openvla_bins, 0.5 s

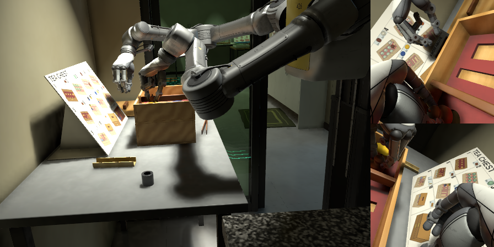R -240 -141 1235, 3 98 21, -33 21 -92, 19, tips 16 33 134, 26 68 136, 7 68 135, -11 43 71. L -117 -93 1095, -4 99 15, 88 11 -46, 6, tips 16 -35 134, 17 -67 135, 7 -49 67, -12 -46 60. Base. Camera 372, -5 -95 -30

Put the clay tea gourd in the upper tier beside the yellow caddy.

128 128 128 128 128 128 48 128 128 128 128 128 128 128 128 128 128 128 128 129 143 132 125 127 132 0 128 128 127 128 128 128 128 128 128 128 128 128 128 128 128
